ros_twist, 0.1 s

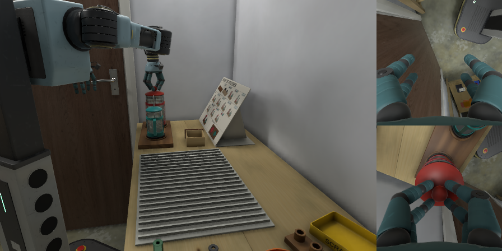R 586 -68 995, 0 0 -100, -88 48 0, 17, tips 18 -17 131, 19 17 131, -19 16 131, -19 -16 131. L 383 204 999, 0 0 -100, -97 -26 0, 80, tips 19 48 131, 19 -48 131, -19 -48 131, -19 48 131. Base. Camera -474 -763 1201, 86 40 -32, 42 -91 -1

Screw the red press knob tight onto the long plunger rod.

right_twist: {linear: {x: -0.007, y: 0.001, z: 0.006}, angular: {x: 0.01, y: -0.08, z: 2.11}}
right_gripper: {position: 0.016}
right_thumb: {thumb_x: 0.000, thumb_y: 0.000, thumb_z: 0.000}
right_index: {index_x: 0.000, index_y: 0.000, index_z: 0.000}
right_middle: {middle_x: 0.000, middle_y: 0.000, middle_z: 0.000}
right_ring: {ring_x: 0.000, ring_y: 0.000, ring_z: 0.000}
left_twist: {linear: {x: 0.000, y: 0.000, z: 0.000}, angular: {x: 0.00, y: 0.00, z: 0.00}}
left_gripper: {position: 0.080}
left_thumb: {thumb_x: 0.000, thumb_y: 0.000, thumb_z: 0.000}
left_index: {index_x: 0.000, index_y: 0.000, index_z: 0.000}
left_middle: {middle_x: 0.000, middle_y: 0.000, middle_z: 0.000}
left_ring: {ring_x: 0.000, ring_y: 0.000, ring_z: 0.000}
cmd_vel: {linear: {x: 0.000, y: 0.000}, angular: {z: 0.00}}
